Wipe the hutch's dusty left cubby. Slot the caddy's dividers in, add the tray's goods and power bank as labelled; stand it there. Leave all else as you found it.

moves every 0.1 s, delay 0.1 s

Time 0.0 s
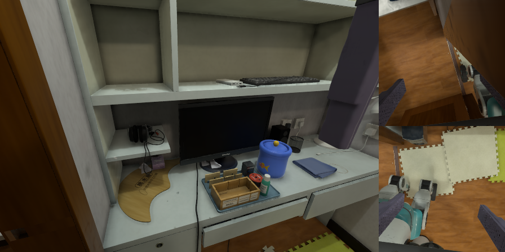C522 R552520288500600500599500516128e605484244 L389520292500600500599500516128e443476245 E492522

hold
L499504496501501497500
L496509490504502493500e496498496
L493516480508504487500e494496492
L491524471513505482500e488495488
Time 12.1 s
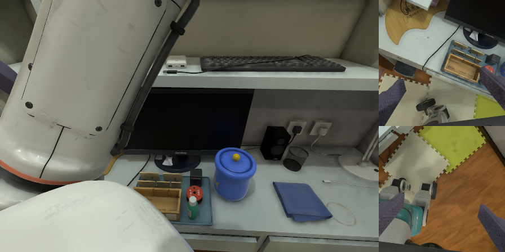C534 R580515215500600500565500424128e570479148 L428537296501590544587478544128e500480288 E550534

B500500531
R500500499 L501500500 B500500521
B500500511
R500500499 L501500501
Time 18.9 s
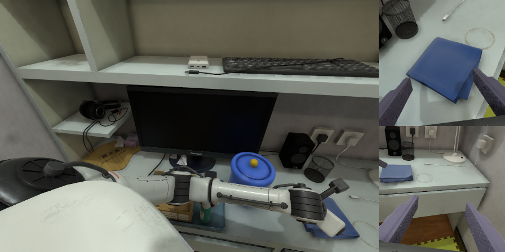C534 R631600212541542581589500454081e541593121 L604630319564569534547500412105e489595315 E550534

L513508504
L524515508e518493494
L533520512
L537522514
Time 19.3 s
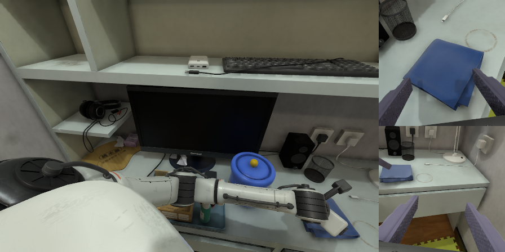C534 R631600212541542581589500454081e541593121 L612635322564569534547500412105e497592312 E550534

L537523514
L528522511
L517521506
L509518504
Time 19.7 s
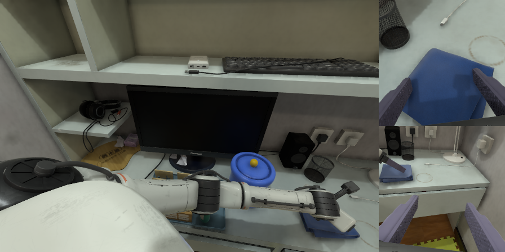C534 R631600212541542581589500454081e541593121 L626645328563570534547500412105e509587304 E550534

L505513503500500500460
L502508502500500500490
L500503500500500500490
L499502500500500500490
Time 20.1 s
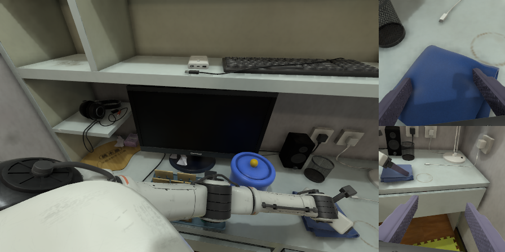C534 R631600212541542581589500454081e541593121 L628650329564569534547500412086e512586301 E550534

L499502501500500500490
L499502501500500501490
L500502500500500501490
L500501500500500500490
